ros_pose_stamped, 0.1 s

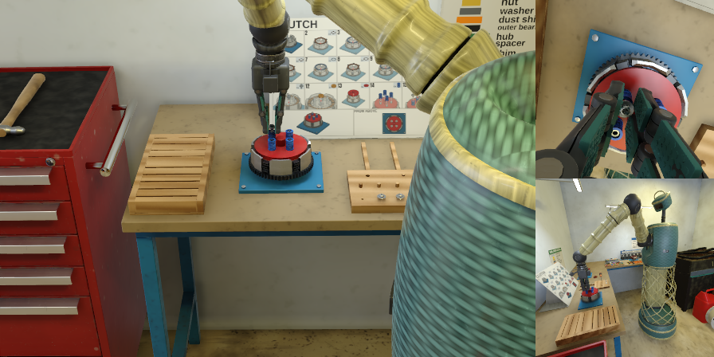R 609 -700 125, 0 1 -100, -95 -32 0, 14. Base. Camera 103 688 895, 30 -80 -53, -94 -34 -3
pose: {position: {x: 0.6093, y: -0.7003, z: 0.1255}, orientation: {x: -0.811, y: 0.585, z: 0.003, w: 0.004}}
gripper: {position: 0.0141}
base: {forward: 0.0000, left: 0.0000, turn_left: 0.000}

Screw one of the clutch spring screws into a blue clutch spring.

pose: {position: {x: 0.6089, y: -0.7001, z: 0.1229}, orientation: {x: -0.811, y: 0.585, z: 0.003, w: 0.005}}
gripper: {position: 0.0001}
